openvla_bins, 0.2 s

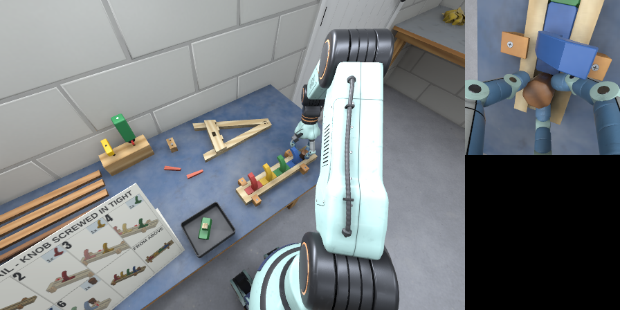R 301 -10 879, 7 79 60, -25 -57 78, 29, tips 0 -24 147, 17 10 146, -20 12 146. Base. Camera 760, 0 -58 -82

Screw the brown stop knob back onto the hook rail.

128 128 128 123 177 196 25 128 129 127 126 127 127 131 126 127 128 128 128
